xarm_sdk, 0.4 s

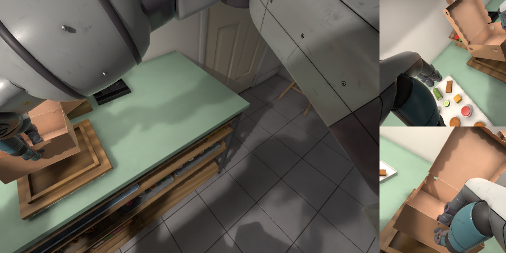R 536 300 162, -4 10 -99, 93 36 0, 0, tips 23 48 153, 32 63 155, 7 64 154. L 363 595 292, 0 -1 -100, -100 1 0, 119, tips 21 14 152, 30 -130 154, 6 -130 154. Base. Head -15 51. Camera 230 -19 529, 60 -16 -78, -25 -97 0
right.set_servo_cartesian([536.2, 300.5, 161.9, 179.9, -6.4, 111.3])
right.set_gripper_position(0)
right.move_thumb(22.8, 48.2, 152.8)
right.move_index(32.4, 62.8, 154.8)
right.move_middle(7.2, 63.9, 154.2)
left.set_servo_cartesian([362.6, 595.4, 291.8, 180.0, -0.8, -90.8])
left.set_gripper_position(850)
left.move_thumb(21.4, 13.5, 151.9)
left.move_index(29.9, -129.6, 153.6)
left.move_middle(5.8, -130.1, 154.5)
base.move(0.0, 0.0, 0.0)
head.move(-14.7, 51.4)

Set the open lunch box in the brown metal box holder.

right.set_servo_cartesian([526.7, 290.8, 141.4, 179.6, -7.6, 111.5])
right.move_thumb(26.5, 75.8, 141.5)
right.move_index(28.6, 42.6, 145.1)
right.move_middle(7.1, 53.8, 148.4)
left.set_servo_cartesian([362.4, 595.7, 291.6, 180.0, -0.8, -90.8])
base.move(0.0, 0.1, 0.0)
